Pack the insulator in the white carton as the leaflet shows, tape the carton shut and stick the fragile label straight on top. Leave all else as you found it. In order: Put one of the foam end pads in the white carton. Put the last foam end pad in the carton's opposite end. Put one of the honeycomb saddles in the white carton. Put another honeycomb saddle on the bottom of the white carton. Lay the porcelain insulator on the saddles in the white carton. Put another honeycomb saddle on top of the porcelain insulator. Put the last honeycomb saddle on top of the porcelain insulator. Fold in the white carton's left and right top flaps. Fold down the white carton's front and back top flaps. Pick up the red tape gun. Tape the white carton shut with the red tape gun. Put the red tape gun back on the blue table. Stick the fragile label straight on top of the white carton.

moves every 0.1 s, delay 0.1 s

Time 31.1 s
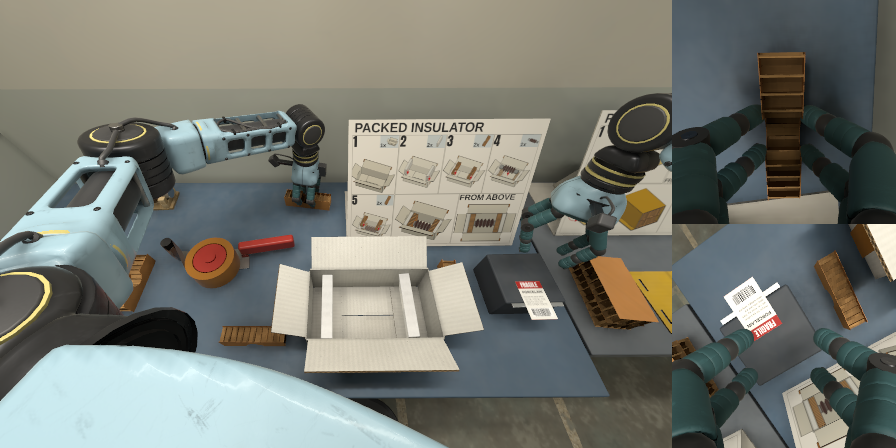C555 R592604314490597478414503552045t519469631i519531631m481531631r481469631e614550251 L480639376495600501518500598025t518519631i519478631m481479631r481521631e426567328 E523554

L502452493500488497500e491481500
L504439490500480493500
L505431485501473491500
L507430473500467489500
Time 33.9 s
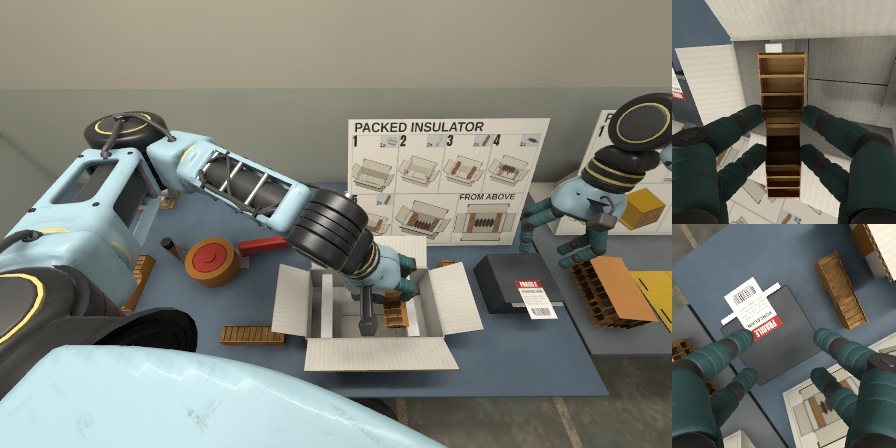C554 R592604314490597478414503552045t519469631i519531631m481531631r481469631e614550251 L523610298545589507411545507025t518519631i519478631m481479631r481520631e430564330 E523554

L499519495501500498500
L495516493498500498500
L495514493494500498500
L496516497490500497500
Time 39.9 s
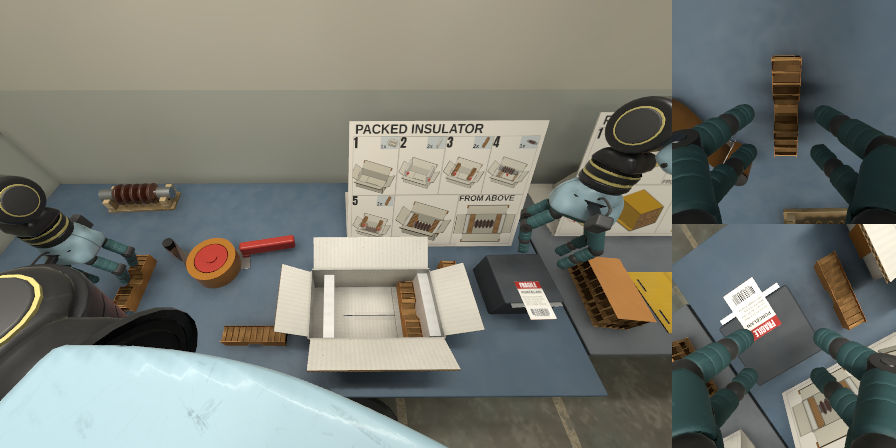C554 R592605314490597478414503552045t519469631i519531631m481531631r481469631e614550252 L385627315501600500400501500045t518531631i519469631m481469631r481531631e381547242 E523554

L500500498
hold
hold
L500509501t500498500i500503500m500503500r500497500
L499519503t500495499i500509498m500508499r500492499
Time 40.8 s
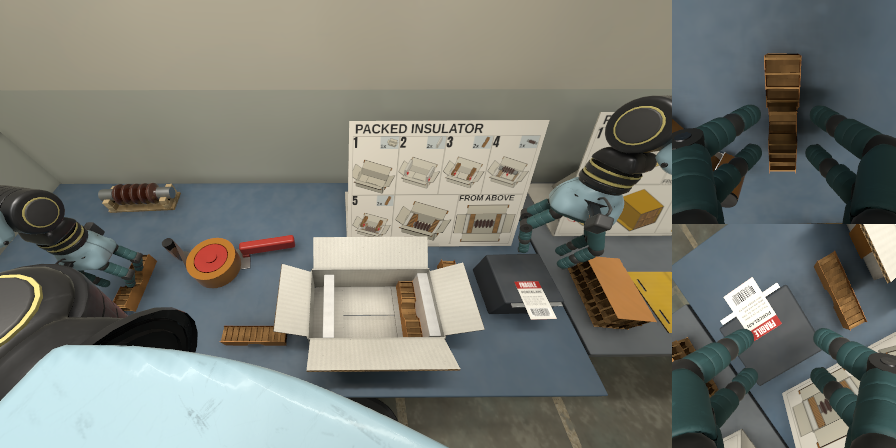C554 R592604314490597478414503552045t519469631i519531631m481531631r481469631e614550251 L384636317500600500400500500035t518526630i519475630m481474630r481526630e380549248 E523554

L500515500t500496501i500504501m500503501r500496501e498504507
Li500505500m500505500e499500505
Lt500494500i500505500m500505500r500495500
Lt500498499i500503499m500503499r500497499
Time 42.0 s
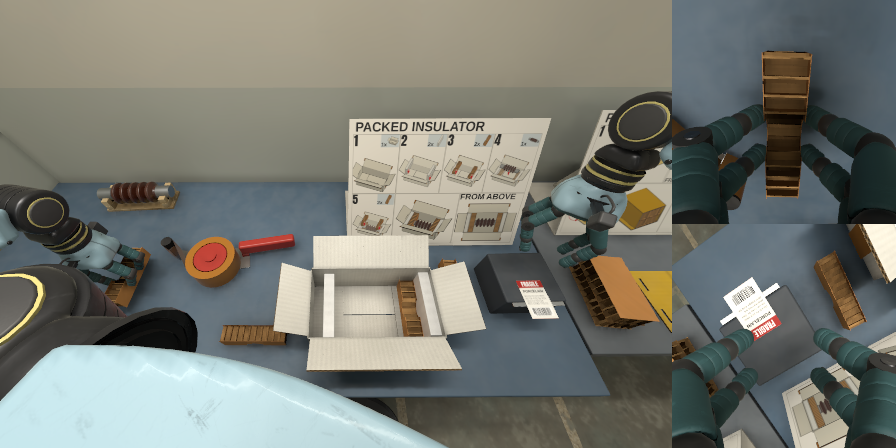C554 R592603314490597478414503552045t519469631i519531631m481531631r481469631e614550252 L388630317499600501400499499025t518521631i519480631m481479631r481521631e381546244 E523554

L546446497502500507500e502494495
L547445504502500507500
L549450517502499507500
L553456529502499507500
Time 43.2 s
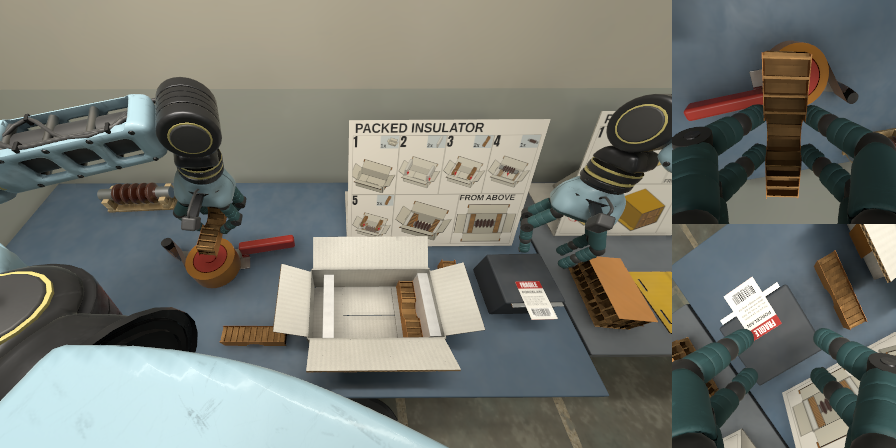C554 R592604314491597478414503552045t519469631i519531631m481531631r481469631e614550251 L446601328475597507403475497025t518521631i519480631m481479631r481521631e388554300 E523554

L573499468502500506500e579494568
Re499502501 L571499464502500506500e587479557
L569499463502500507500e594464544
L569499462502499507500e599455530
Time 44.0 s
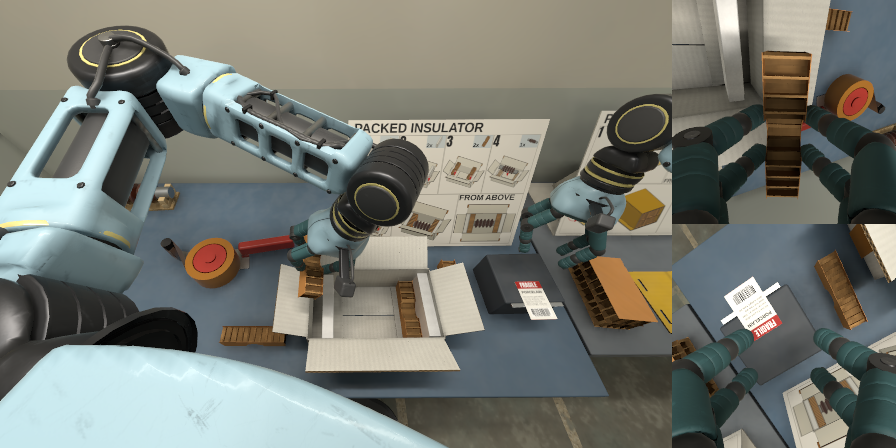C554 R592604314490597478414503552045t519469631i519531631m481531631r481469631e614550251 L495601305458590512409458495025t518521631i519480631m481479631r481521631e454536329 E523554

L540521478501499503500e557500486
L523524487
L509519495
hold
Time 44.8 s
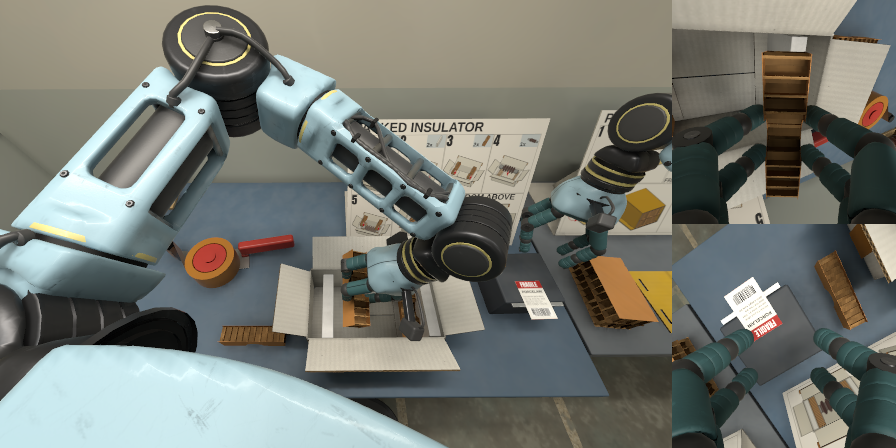C554 R592604314490597478414503552045t519469631i519531631m481531631r481469631e614550251 L509609298454588513411455493025t518521631i519480631m481479631r481521631e470536326 E523554

hold
hold
L498500500
hold
L498500500
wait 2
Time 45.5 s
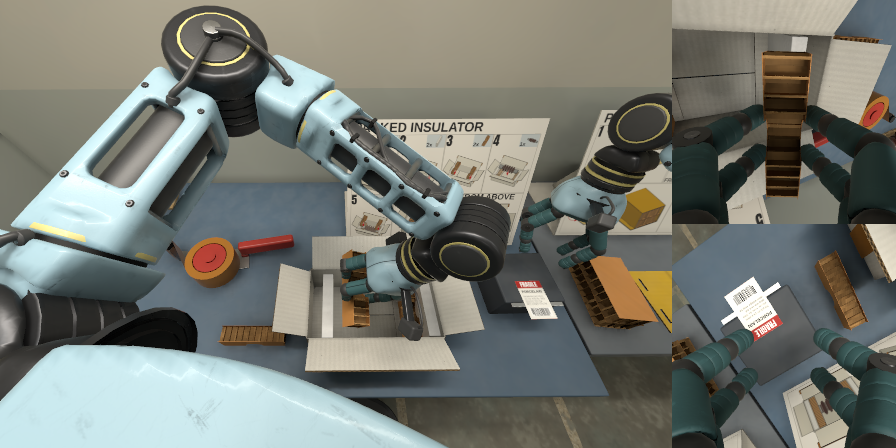C554 R592604314490597478414503552045t519469631i519531631m481531631r481469631e614550251 L508609298454588513411455493025t518521631i519480631m481479631r481521631e470536326 E523554

L498506499500500502500
L497513498501500504500
L496518497501500505500
L496519496501500505500
L496517496497500503500
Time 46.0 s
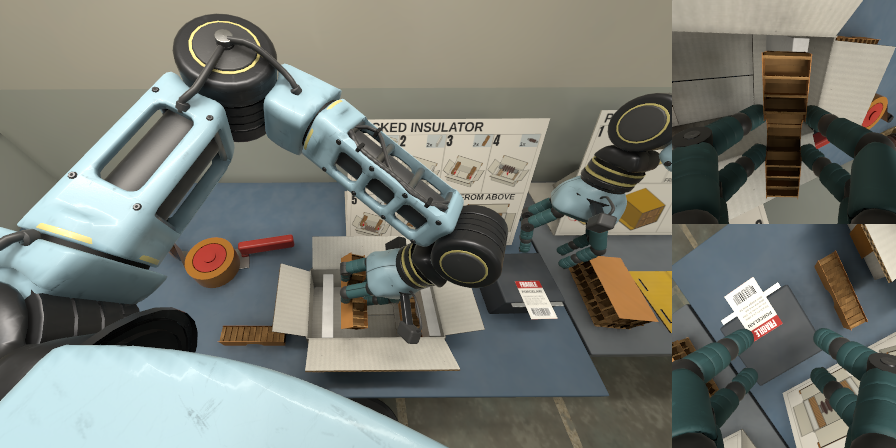C554 R592604314490597478414503552045t519469631i519531631m481531631r481469631e614550251 L508613298450586513413451493025t518521631i519480631m481479631r481521631e473539325 E523554

L497514496494500501500
L498515498490500500500
L499519501489500500500
L499526503490500500500
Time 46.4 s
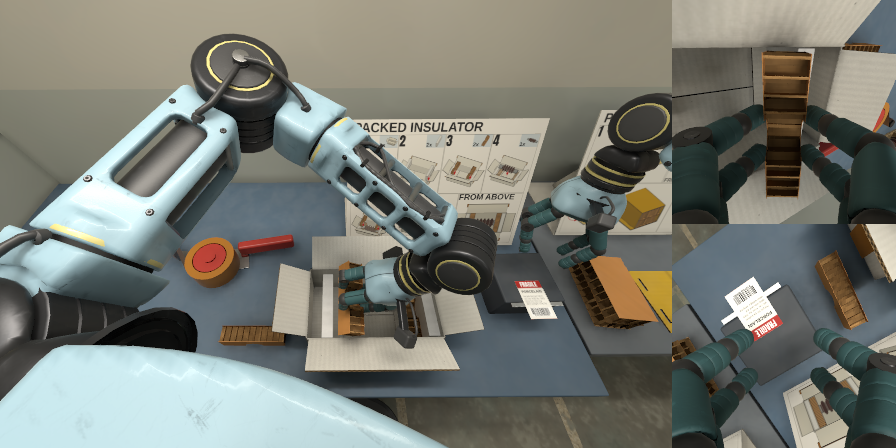C554 R592604314490597478414503552045t519469631i519531631m481531631r481469631e614550251 L507619297449586507414449496025t518521631i519480631m481479631r481521631e472544326 E523554

L498531502493500500500
L498536501
L497537500e505518499
L494532499
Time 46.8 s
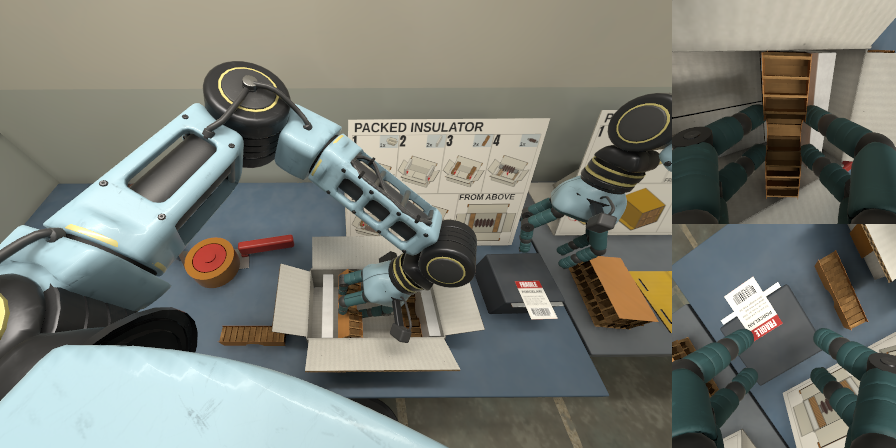C554 R592604314490597478414503552045t519469631i519531631m481531631r481469631e614550251 L507629298448585500415448500025t518521631i519480631m481479631r481521631e473552327 E523554

L490523499
L485513499
L482506500
L481502499
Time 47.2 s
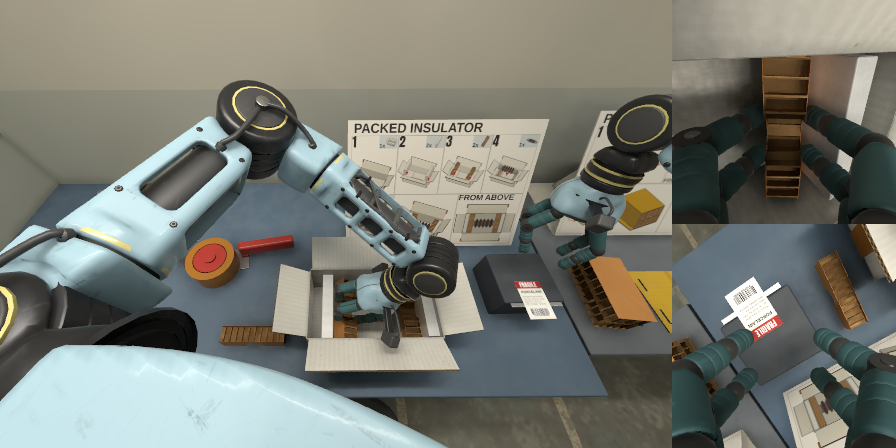C554 R592604314490597478414503552045t519469631i519531631m481531631r481469631e614550251 L504637298448586500414448500025t518521631i519480631m481479631r481521631e471554327 E523554

L483501499500500499500
L489501499500500496500
L495501500500500493500t500494498m500509498r500491497
L499501500500500493500t500497499i500506498m500506499r500494499
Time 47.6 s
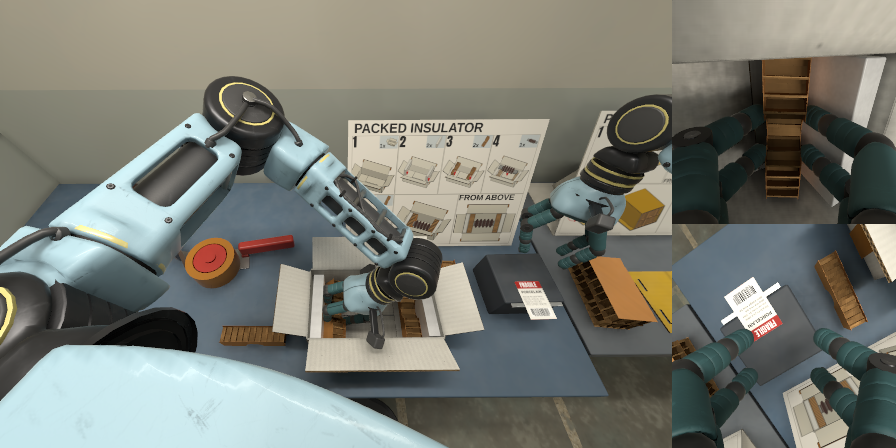C554 R592604314490597478414503552045t519469631i519531631m481531631r481469631e614550251 L499638297451587500413451500025t518521631i519480631m481479631r481521631e467553329 E523554

L500500500t500501500i500499500m500499500r500501500
Lt500505500i500495500m500496500r500505500
Li500494500m500495500r500506500
Lt500504500i500495500m500495500r500505500
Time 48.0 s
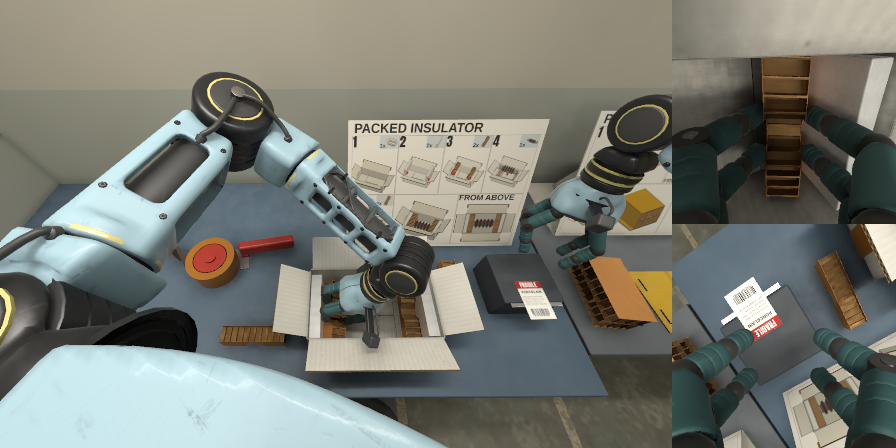C554 R592604314490597478414503552045t519469631i519531631m481531631r481469631e614550251 L500638298455589500411455500030t518524631i519477631m481477631r481523631e465553329 E523554

Li500497500m500498500r500502500
Li500499500
L499498499
L503490499
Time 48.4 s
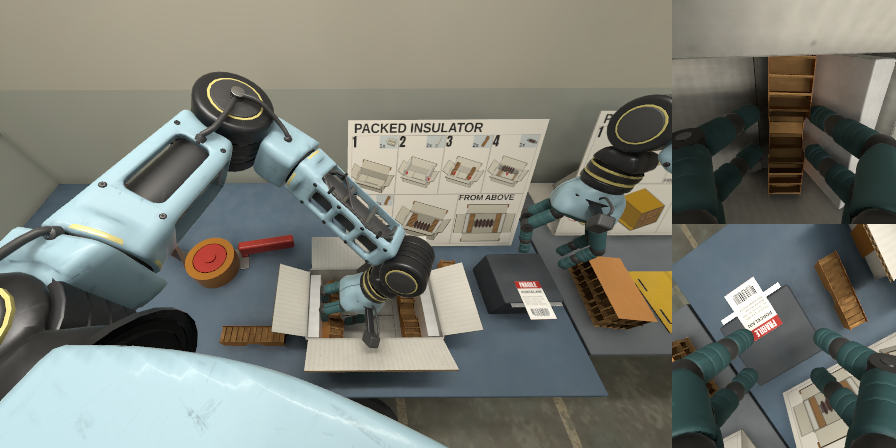C554 R592604314490597478414503552045t519469631i519531631m481531631r481469631e614550251 L500638298455589500411455500037t518526631i519474631m481474631r481526631e465553329 E523554

L508479499
L510465500
L510453500t500506500i500494500m500494500r500507500e499474498
L507441500502498499500t500515500i500484500m500484500r500516500
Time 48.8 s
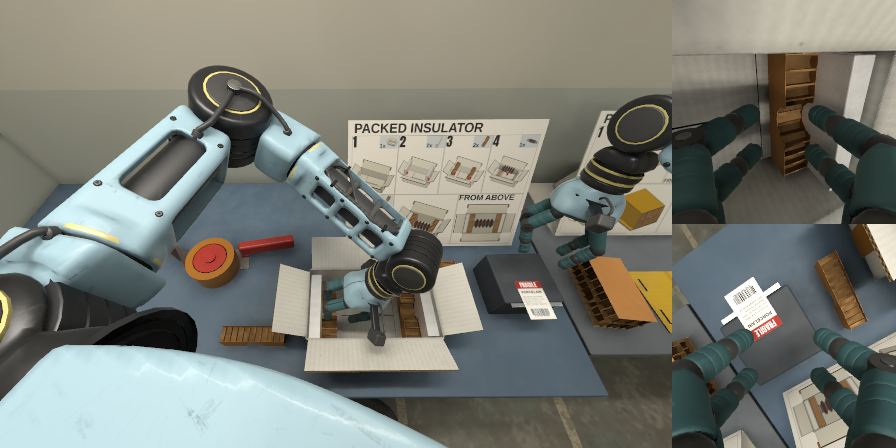C554 R592604314490597478414503552045t519469631i519531631m481531631r481469631e614550251 L502631298455589500411455500037t518527631i519473631m481474631r481526631e465548329 E523554

L502435501504494498500i500485500
L489439510507488497500t500510500
L474449522510483495500
L458467536511481494500
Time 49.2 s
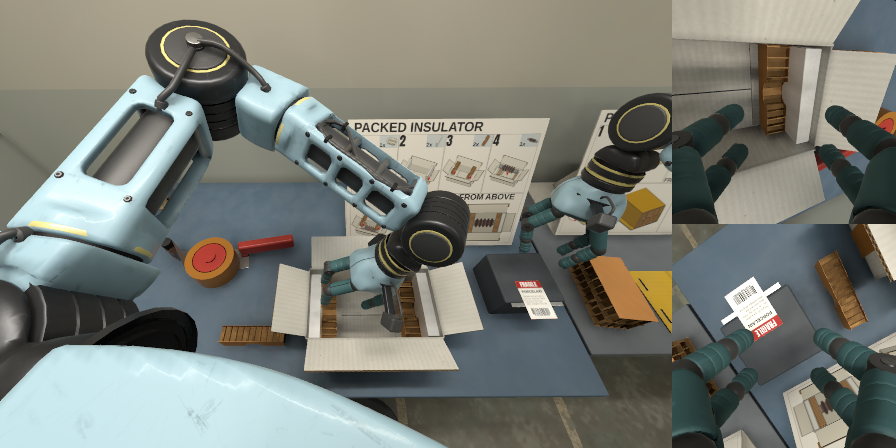C554 R592604314490597478414503552045t519469631i519531631m481531631r481469631e614550251 L503612299457590501410457494064t518540631i519460631m481460631r481540631e461539329 E523554

L447483545511480493500e422487497
L441494550511480494500e417496492
L439498551511480494500e417503485
L437499550510480494500e417509477
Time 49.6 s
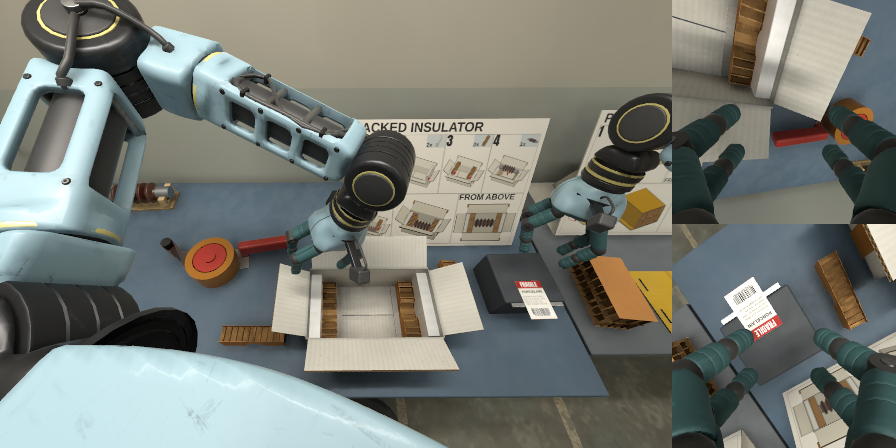C554 R592604314490597478414503552045t519469631i519531631m481531631r481469631e614550251 L487604315465594504411468466067t518542631i519458631m481458631r481542631e430533327 E523554

L435499548510480494500
L433500545510480493500
L431500542509479493500
L429500539509479493500
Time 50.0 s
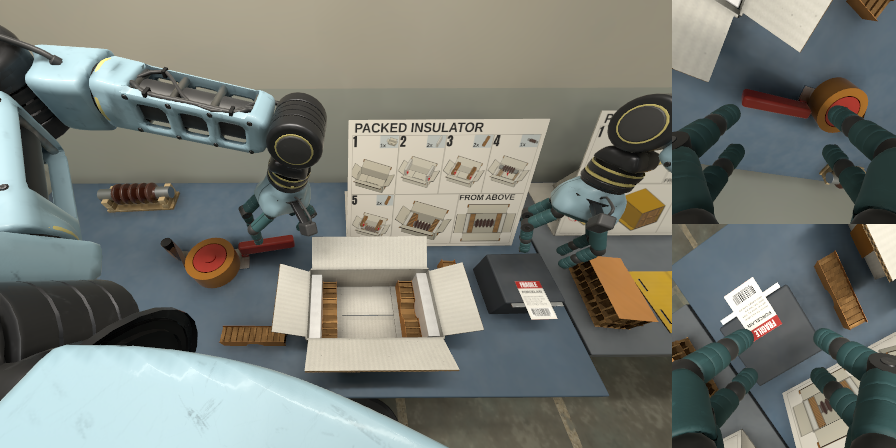C554 R592604314490597478414503552045t519469631i519531631m481531631r481469631e614550251 L466604331472596506420480444067t518542631i519458631m481458631r481542631e403540316 E523554

L427500536508479493500
L426501533508479493500
L425501531507479493500
L425501531507479493500
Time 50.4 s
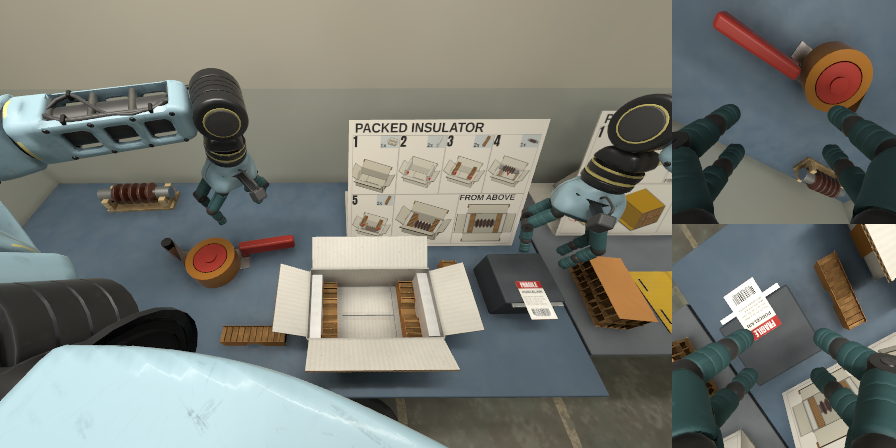C554 R592604314490597478414503552045t519469631i519531631m481531631r481469631e614550251 L443604344480598509434493425067t518542631i519458631m481458631r481542631e387552298 E523554

L424501530507479493500e482528458
L424500530507479493500e488525466
L424500530507479493500
L425501530507480492500
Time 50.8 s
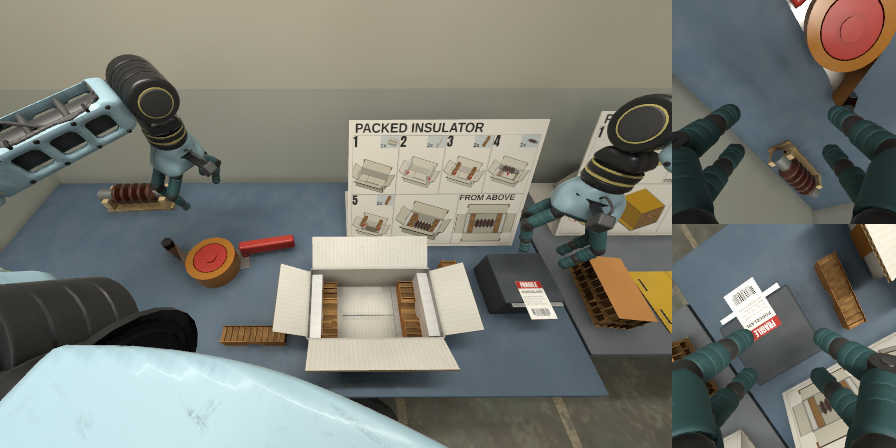C554 R592604314490597478414503552045t519469631i519531631m481531631r481469631e614550251 L419604355487599511454504411067t518542631i519458631m481458631r481542631e382561286 E523554

L425501530507480493500
L425502530507479493500
L425504530507479493500e501500504
L427512529506480493500
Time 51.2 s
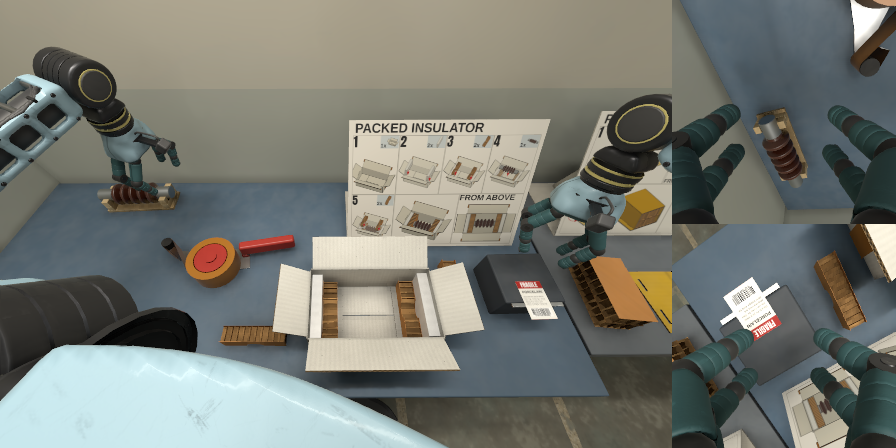C554 R592604314490597478414503552045t519469631i519531631m481531631r481469631e614550251 L395605366494599516476514404067t518542631i519458631m481458631r481542631e381562284 E523554

L431522528506482493500
L439534524505485494500
L448542520504487496500
L461540514503491498500
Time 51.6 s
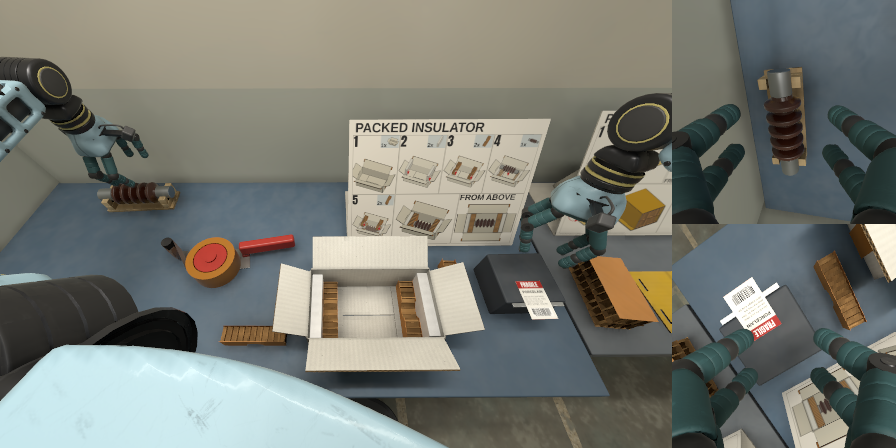C554 R592604314490597478414503552045t519469631i519531631m481531631r481469631e615550251 L373613376500598520497520402067t518542631i519458631m481458631r481542631e383559289 E523554

L473533509503494500500
L484520505
hold
hold
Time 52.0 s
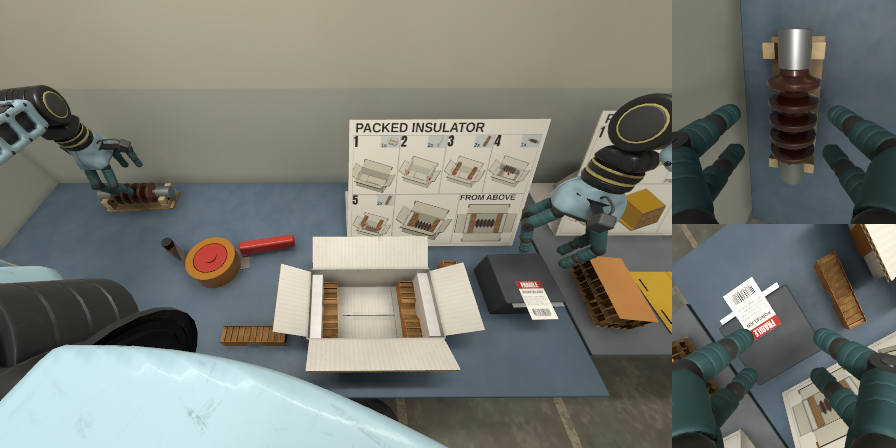C554 R592604314490597478414503552045t519469631i519531631m481531631r481469631e615550251 L365623379500598522504522402067t518542631i519458631m481458631r481542631e385556294 E523554

hold
hold
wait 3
L502498497
hold
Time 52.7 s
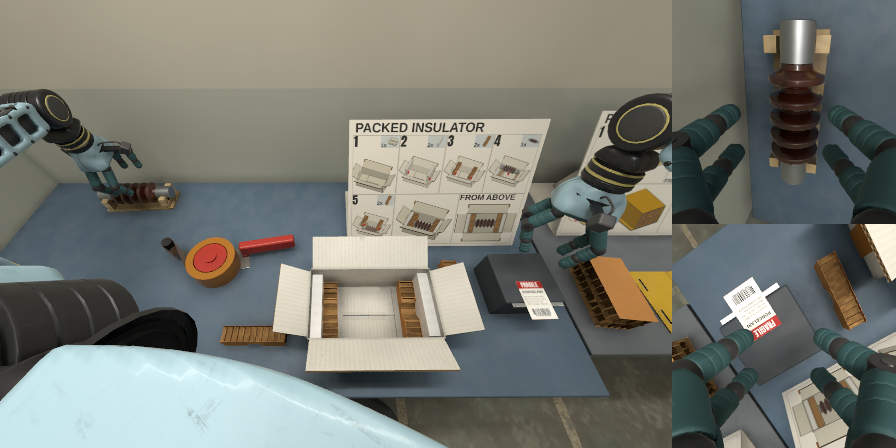C554 R592604314490597478414503552045t519469631i519531631m481531631r481469631e615550251 L364624379499597522504522403067t518542631i519458631m481458631r481542631e385557294 E523554

hold
hold
hold
L499508498500499500500
L497518498
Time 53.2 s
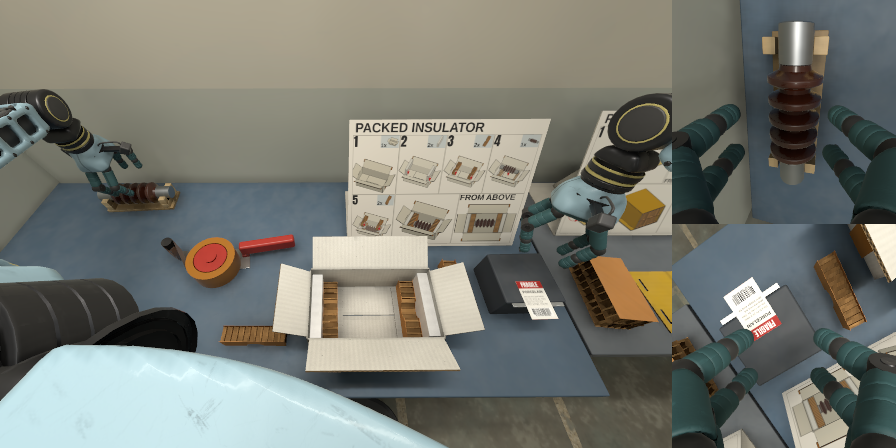C554 R592604314490597478414503552045t519469631i519531631m481531631r481469631e615550251 L364624379499597522504522403067t518542631i519458631m481458631r481542631e385557294 E523554

L495527498
L494531498
L495529499
L497524499t500494500i500506500m500506500r500494500
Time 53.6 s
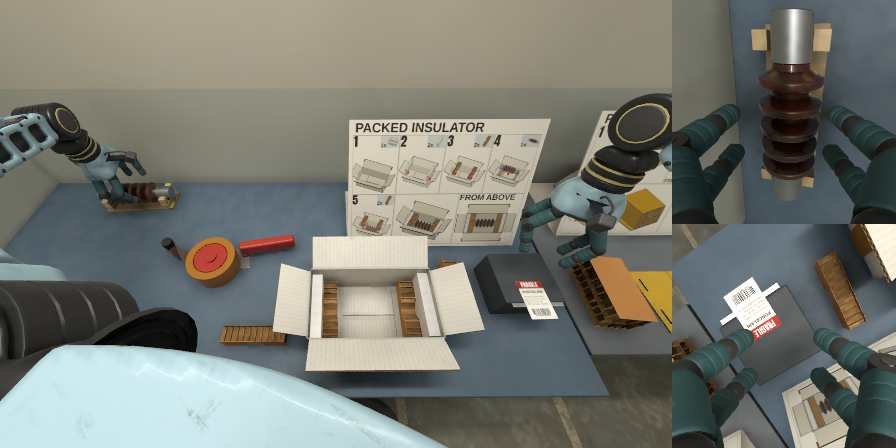C554 R592604314490597478414503552045t519469631i519531631m481531631r481469631e615550251 L363632379499598522505522403067t518542631i519458631m481458631r481542631e386556297 E523554

L499515499t500488500i500512500m500512500r500488500
Lt500488500m500512500r500488500e503502505
L501501499t500498500i500503500m500503500r500497500
Lt500492499i500514498m500514498r500487498
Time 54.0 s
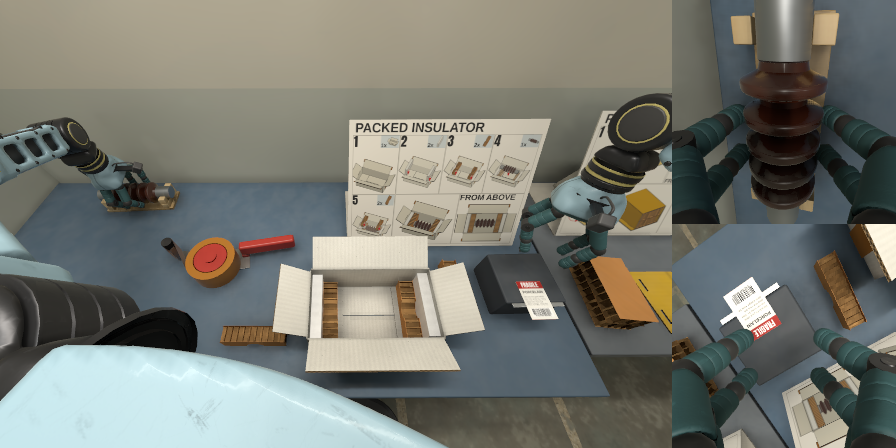C554 R592604314490597478414503552045t519469631i519531631m481531631r481469631e615550251 L362638379499598522505522403054t518534631i519464631m481464631r481535631e388556300 E523554

Lt500484496i500527493m500527493r500475493
L501498499t500479494i500534489m500534490r500468490
L501488499i500533490
L502477498
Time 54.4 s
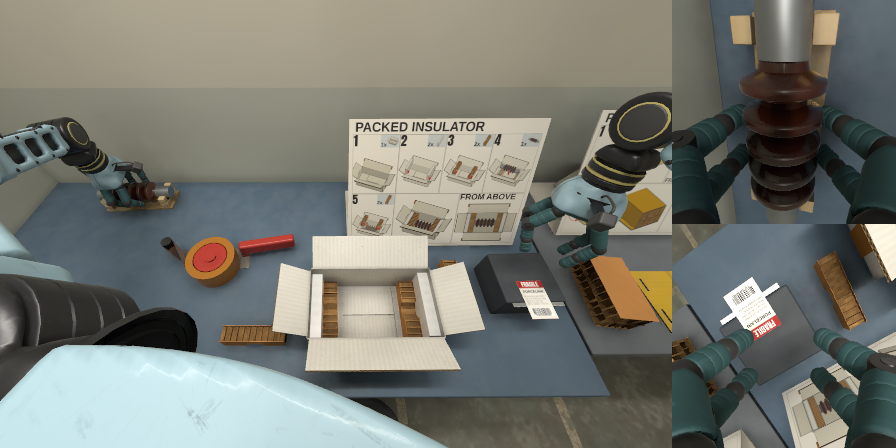C554 R592603314490597478414503552045t519469631i519531631m481531631r481469631e615550251 L362638379499598522505522403051t518533630i519466631m481466631r481533631e388556300 E523554

L510464494e488499480
L518457489500500500500t500480495
L528453484499500500500
L533449481
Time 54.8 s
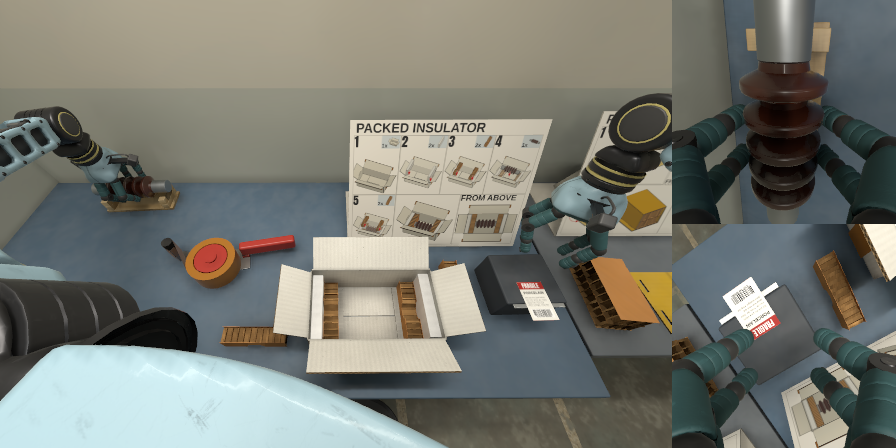C555 R593604314490597478414503552045t519469631i519531631m481531631r481469631e615550250 L366629377499598522505522402051t518533630i519466631m481466631r481533631e384558291 E523554

L536449480498500500500e490500475
L537450480e492495480
L539454479498500500500e495495485
L542457478498501500500
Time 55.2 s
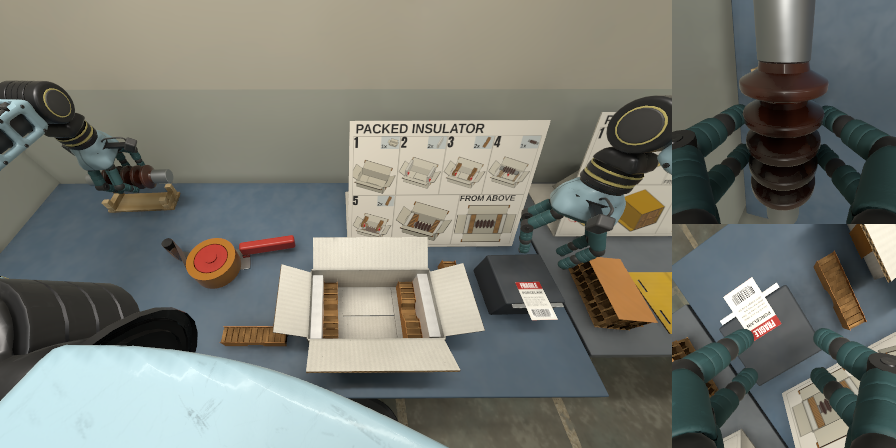C555 R593604314490597478414503552045t519469631i519531631m481531631r481469631e615550251 L377613371499598520505520402051t518533630i519466631m481466631r481533631e381558282 E523554

L545462477498501500500
L548469475497501499500
L551477474
L554484473497501499500
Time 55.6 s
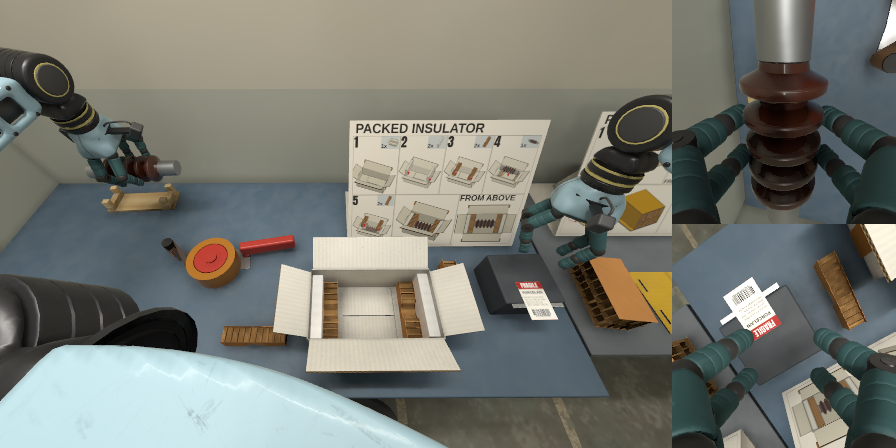C555 R593604314490597478414503552045t519469631i519531631m481531631r481469631e615550251 L392602364499598518504518402051t518533630i519466631m481466631r481533631e380558278 E523554

L555491472
L556495472497501500500e500501501
L556497472e501502504
L556498472497501499500
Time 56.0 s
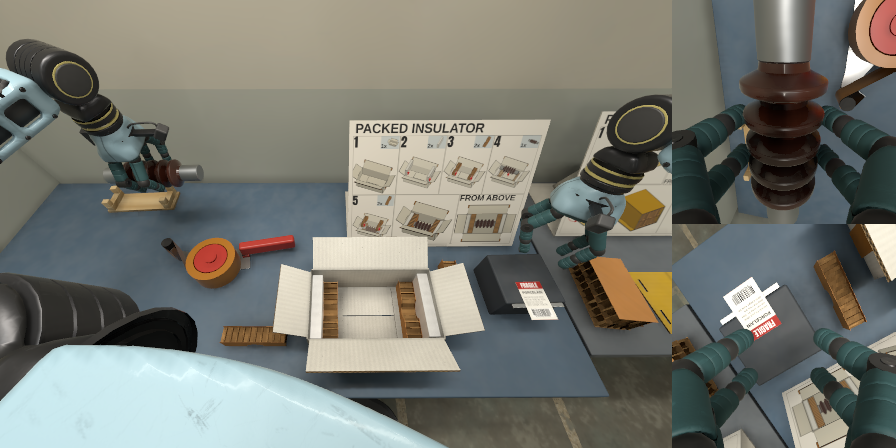C554 R592604314490597478414503552045t519469631i519531631m481531631r481469631e615550251 L409600355499599515503515401051t518533630i519466631m481466631r481533631e379558278 E523554

L556499472
L556500471497501499500
L556499471497501499500
L556499471497501499500
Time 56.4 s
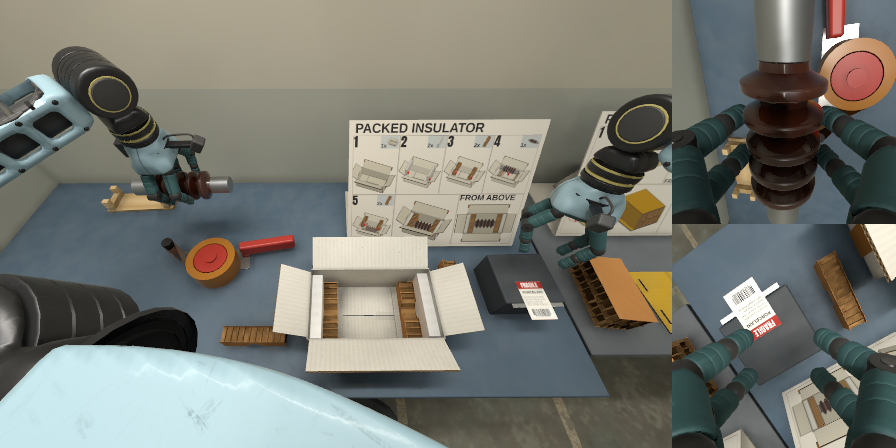C554 R592604314490597478414503552045t519469631i519531631m481531631r481469631e615550251 L427600347499599513503513401051t518533630i519466631m481466631r481533631e380557281 E523554

L556499472
L556499471497500499500
L556498471
L556498471497501499500
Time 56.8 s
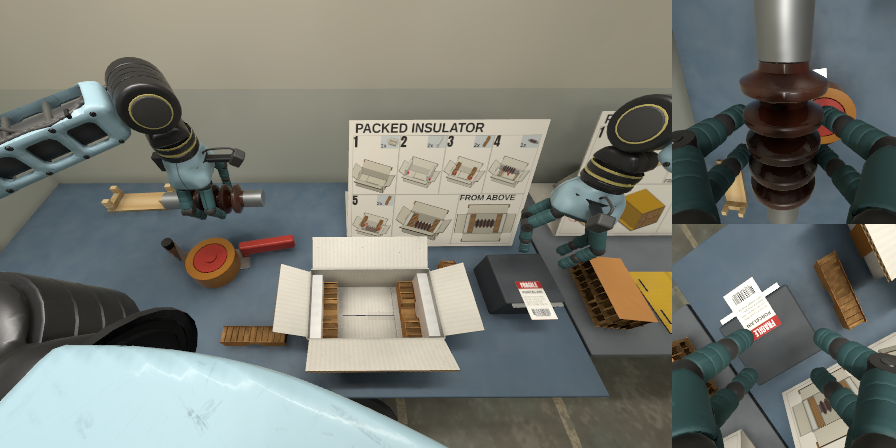C554 R592604314491597478414503552045t519469631i519531631m481531631r481469631e614550251 L443601339499599511503511401051t518533630i519466631m481466631r481533631e382555288 E523554

L556498471497501499500
L556498471497501499500
L556497471497501499500e533484546
L556496471e538481546
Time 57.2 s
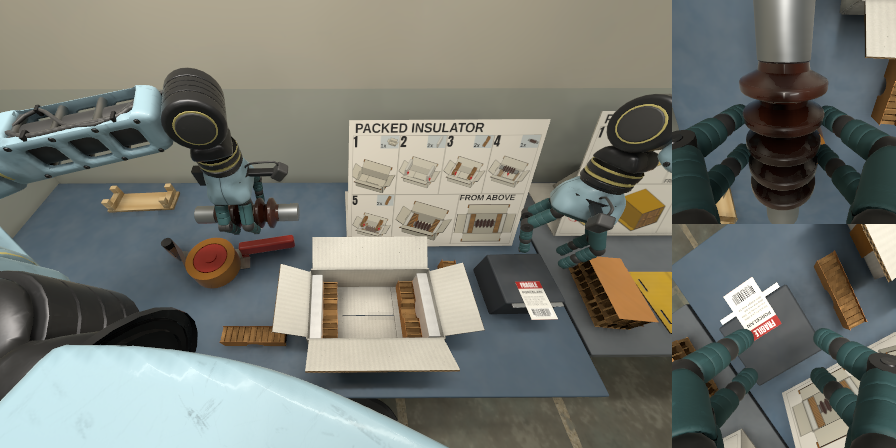C554 R592604314491597478414503552045t519469631i519531631m481531631r481469631e614550251 L463601329499600508502508400051t518533630i519466631m481466631r481533631e391550305 E523554

L554496469498501499500e544482544
L553496466497501499500e547483541
L552496465e553484538
L552496466497501499500e557483534
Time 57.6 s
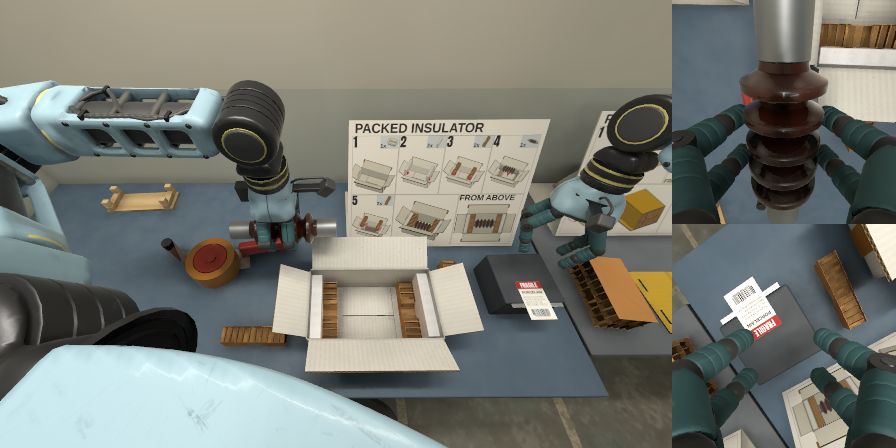C555 R592604314490597478414503552045t519469631i519531631m481531631r481469631e614550251 L480600319500600506501506400051t518533630i519466631m481466631r481533631e406545319 E523554

L553496467
L553496468497500499500
L554496468497500499500
L553497468497501499500
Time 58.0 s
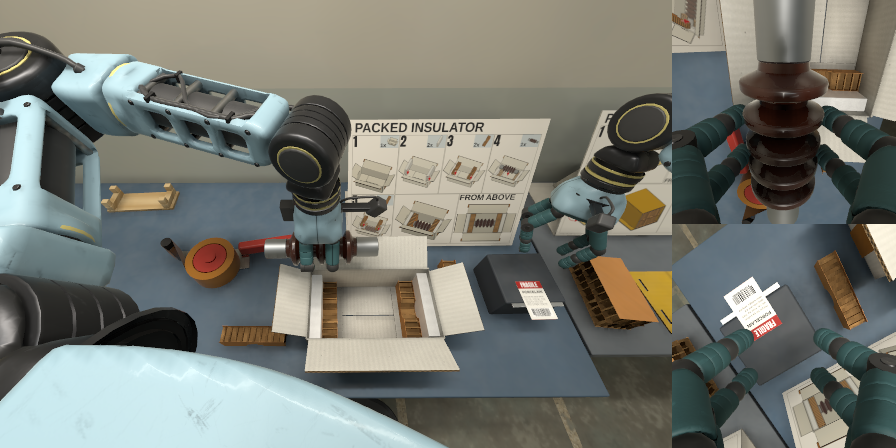C554 R592604314490597478414503552045t519469631i519531631m481531631r481469631e614550251 L497599309500600503501503400051t518533630i519466631m481466631r481533631e427540328 E523554

L550505470497501499500
L545514472
L532523479e542507504
L519526487e527509502
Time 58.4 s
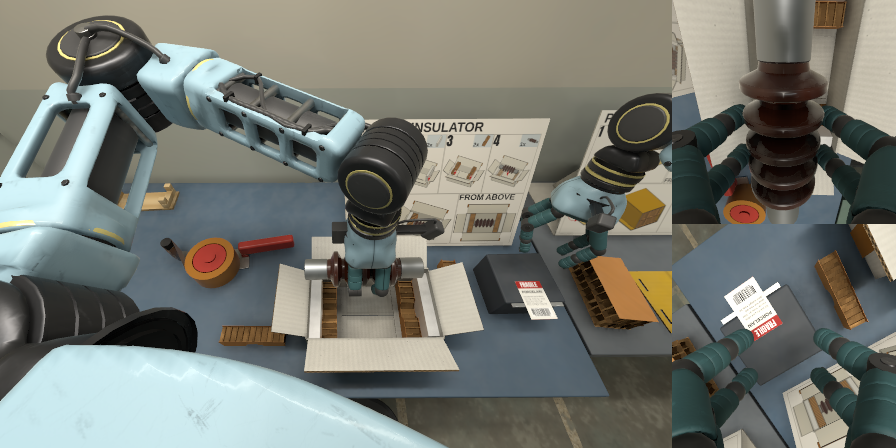C554 R592604314490597478414503552045t519469631i519531631m481531631r481469631e614550251 L513602300500600501500501400051t518533630i519466631m481466631r481533631e446540331 E523554

L507520493e513508501
Le504505501
hold
hold
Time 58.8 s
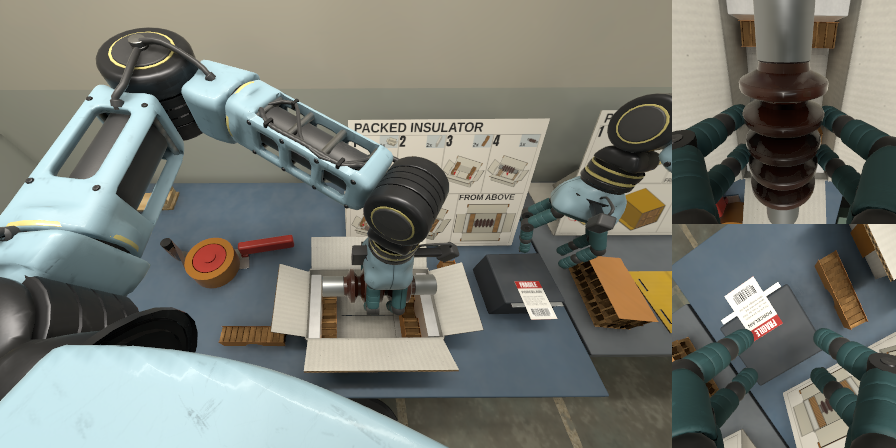C554 R592604314490597478414503552045t519469631i519531631m481531631r481469631e614550251 L517609298500600501500501400051t518533630i519466631m481466631r481533631e449542331 E523554

hold
hold
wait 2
L498498500
hold
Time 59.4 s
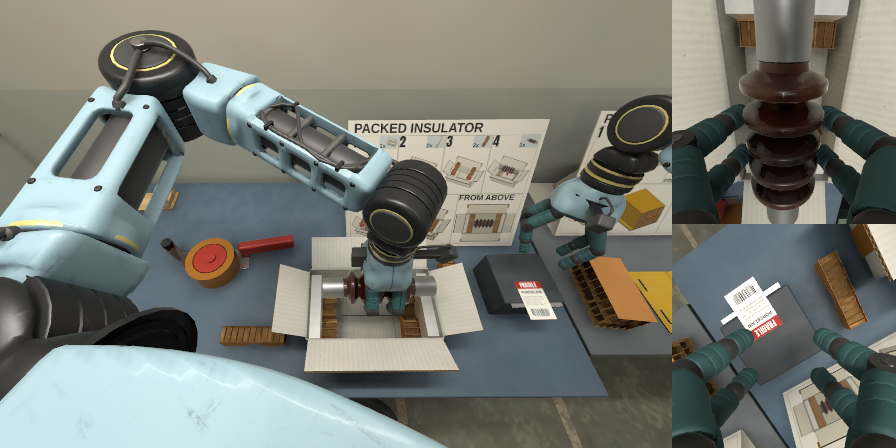C554 R592604314490597478414503552045t519469631i519531631m481531631r481469631e614550251 L517609298500600500500500400051t518533630i519466631m481466631r481533631e449542331 E523554

hold
hold
L498507499
L498516498
L498525498
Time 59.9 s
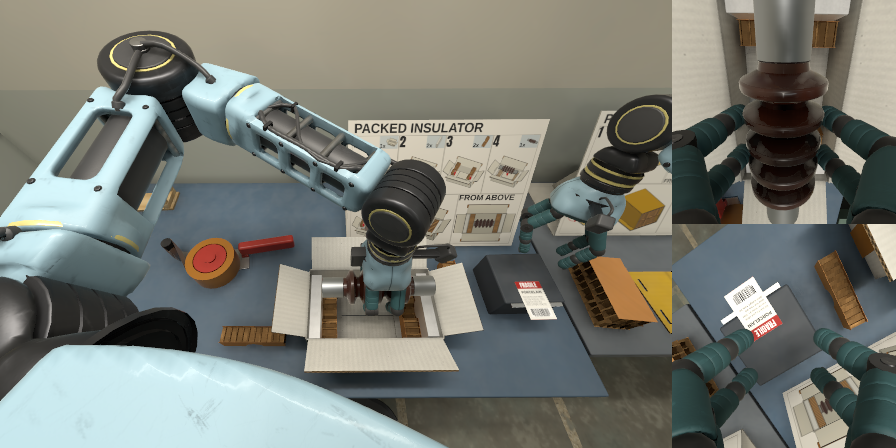C554 R592604314490597478414503552045t519469631i519531631m481531631r481469631e614550251 L516611298500600500500500400051t518533630i519466631m481466631r481533631e449544331 E523554

L498529498500501500500
L498531498
L498532498
L498531498e506513500
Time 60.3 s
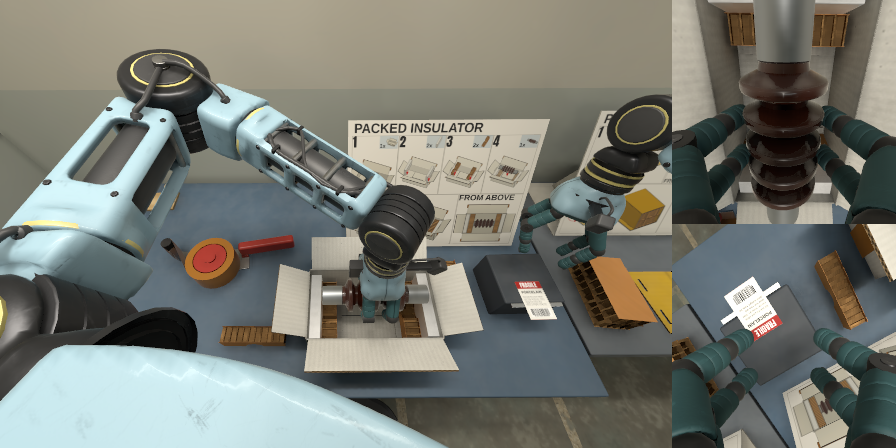C554 R592604314490597478414503552045t519469631i519531631m481531631r481469631e614550251 L516621298500600500500500400051t518533630i519466631m481466631r481533631e450549332 E523554

L498531497
L498529498500500500500
L498526498
L498521498
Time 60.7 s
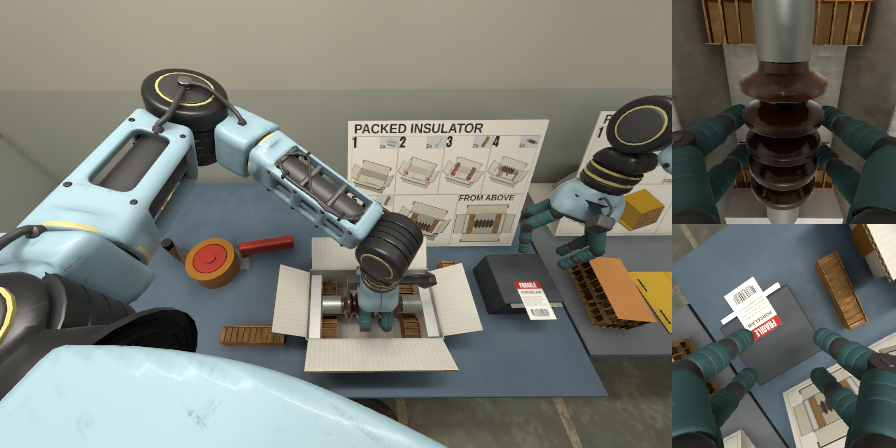C554 R592605314490597478414503552045t519469631i519531631m481531631r481469631e614550251 L516633297500600500500500400051t518533630i519466631m481466631r481533631e452555332 E523554

L499517499t500485497i500525494m500525494r500476494
L499510499t500495500i500509499m500509499r500492499
L499504499t500501500i500499500m500499500r500501500
Lt500503500i500497500m500497500r500503500
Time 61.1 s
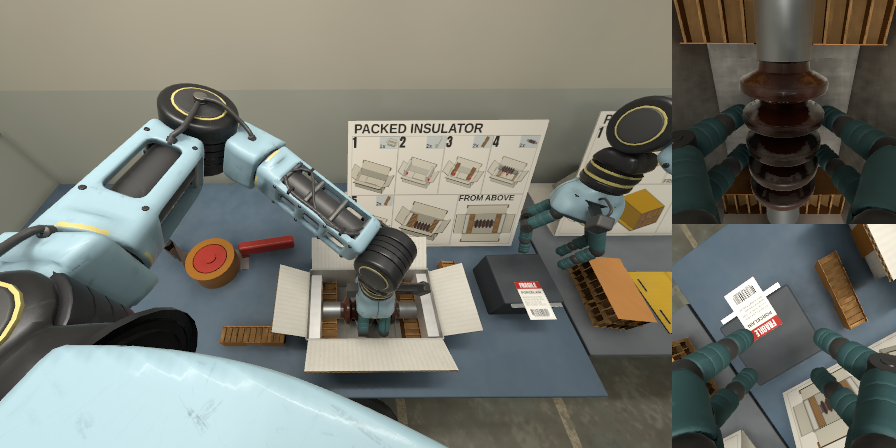C554 R592605314490597478414503552045t519469631i519531631m481531631r481469631e614550251 L516638297500600500499500400052t518534631i519465631m481465631r481534631e453557332 E523554

Lt500504500i500496500m500496500r500504500
Lr500503500
hold
Li500499500m500499500
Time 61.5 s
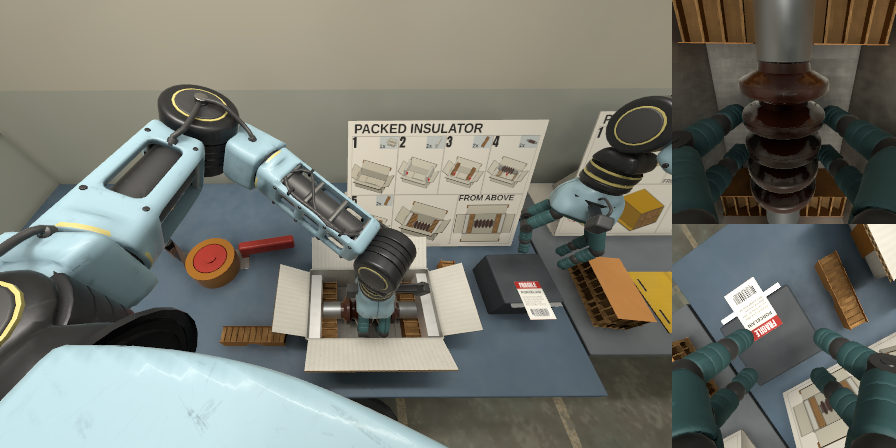C554 R592605314490597478414503552045t519469631i519531631m481531631r481469631e614550251 L516639297500600500499500400060t518538631i519461631m481461631r481537631e453557332 E523554

L499497499r500501500
L499489499
L499479500
L499471500
L499465499e495481500
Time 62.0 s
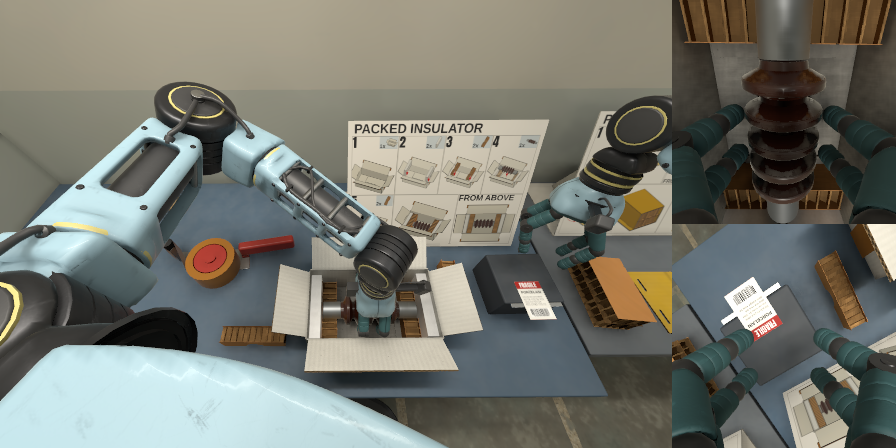C554 R592605314490597478414503552045t519469631i519531631m481531631r481469631e614550251 L516636297500600500500500400060t518538631i519461631m481461631r481538631e452556332 E523554

L499459499500501500500e494477500
L499453499499502500500t500495500i500505500m500505500r500495500
L498445501499506501500
L494440506500511501500t500495500i500505500m500505500r500495500
